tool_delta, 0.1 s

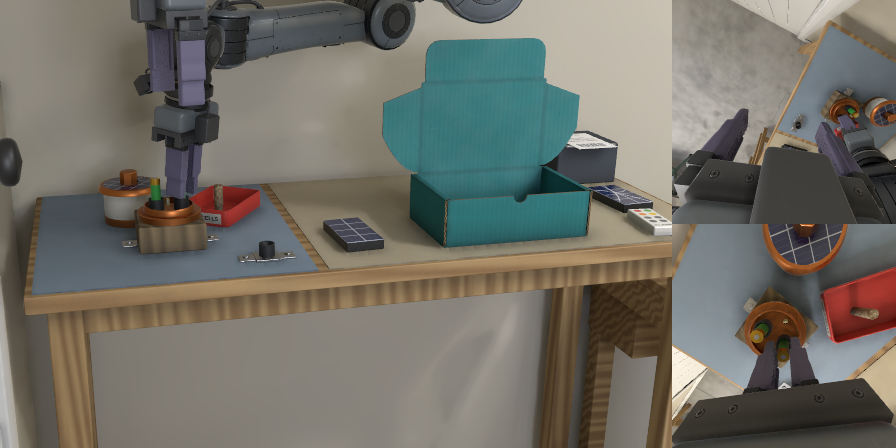R -220 369 1305, -11 99 5, 44 0 90, 20. L -186 189 1096, 0 100 0, -47 0 88, 94. Base. Camera 453, 0 31 95, 100 -1 0

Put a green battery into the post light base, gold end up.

R500500501500500500503 L500500500 B500500500
